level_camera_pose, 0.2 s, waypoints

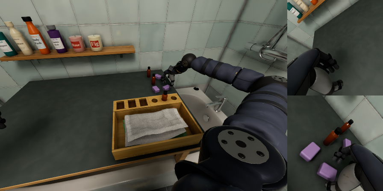R 161 415 615, 0 100 0, -52 0 85, 51, tips 15 14 125, 24 80 126, 6 80 125, -10 40 66, -22 39 60. L -411 269 163, 0 100 -1, 43 -1 -90, 26, tips 14 -26 124, 21 -68 125, 4 -68 125, -13 -68 122, -28 -70 109. Base. Head -39 40. Camera 461, 0 64 76, 100 0 0
R540604404500600500448500585051t500500500i500500500m500500500r500500500l500500500 L397567291500600499543499410026t500500500i500500500m500500500r500500500l500500500 B500500500 E500500

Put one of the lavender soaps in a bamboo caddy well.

Ri500499500m500499500 L397567291500600499543500410027i500501500m500501500r500501500l500501500
